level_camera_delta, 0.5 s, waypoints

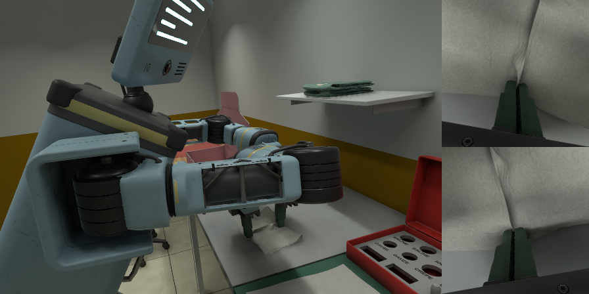R 38 452 750, 7 100 4, 36 1 -93, 2. L 141 452 790, -9 99 -4, -37 0 93, 2. Base. Camera 466, -2 24 97, 100 10 0

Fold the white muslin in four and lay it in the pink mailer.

R501494500500501500554 L498494500502500495554 B500500500
